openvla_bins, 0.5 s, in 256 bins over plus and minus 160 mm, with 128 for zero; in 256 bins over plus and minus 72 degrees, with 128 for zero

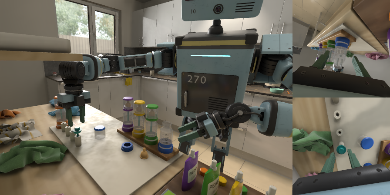R -286 98 630, -4 97 24, 62 -17 77, 40. L 137 141 591, -86 42 29, -21 23 -95, 72. Base. Camera 380, 3 -97 -25

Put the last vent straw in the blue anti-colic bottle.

128 144 132 128 128 128 35 128 128 128 128 128 128 167 128 128 128
